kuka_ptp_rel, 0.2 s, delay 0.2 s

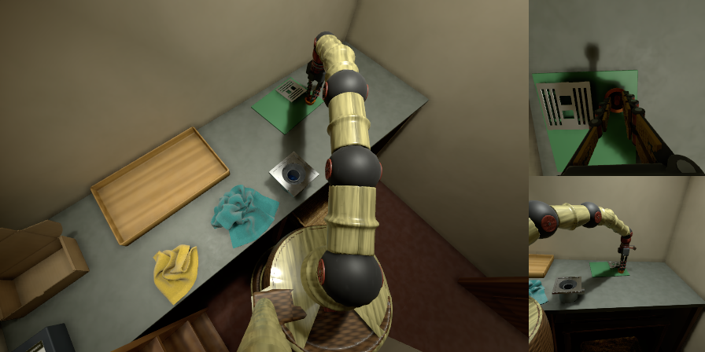R joints 10 69 9 37 0 64 -139, 857 -139 55, 1 0 -100, -78 -63 -1, 23. Torso joints 278. Base. Head -6 65. Camera 44 183 927, 41 -4 -91, -11 -99 0

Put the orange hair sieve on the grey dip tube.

PTP_REL {A1 -0.02, A2 0.07, A3 -0.04, A4 -0.07, A5 0.01, A6 0.08, A7 0.02}
GRIP(7.0)
